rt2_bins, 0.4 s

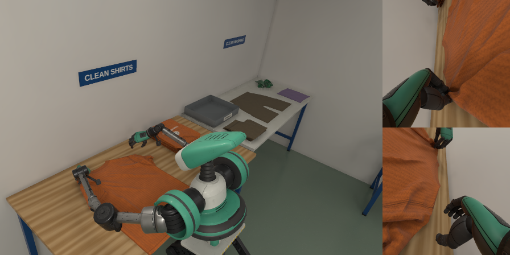R 747 -192 884, 41 -13 -90, 48 87 10, 52, tips 15 13 125, 21 80 125, 4 80 125, -13 80 122, -28 83 109. L 756 222 829, 40 20 -90, -51 86 -4, 0, tips 15 -38 125, 20 -52 126, 4 -50 127, -12 -47 122, -27 -49 110. Base. Camera -381 822 1964, 49 -70 -51, -77 -63 11

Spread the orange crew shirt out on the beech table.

0 113 156 145 140 127 132 116 128 128 128 128 128 128 128 128 128 128 128 128 128 128 128 129 125 136 128 128 128 255 128 128 128 128 128 128 128 128 128 128 128 128 128 128 128 128 128 128
